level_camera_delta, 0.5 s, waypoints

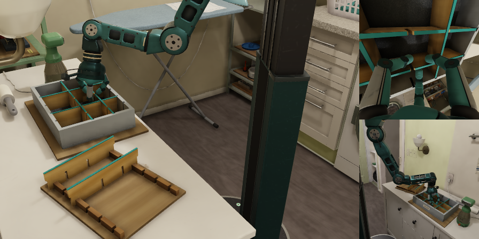R -317 616 1220, -18 91 37, -1 -38 93, 31, tips 0 -24 153, 21 12 152, -21 12 152. Base. Camera 689, 0 51 86, 100 0 0

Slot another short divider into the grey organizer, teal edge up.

R507455465490487507499t500500500i500500500m501500500 B500500500
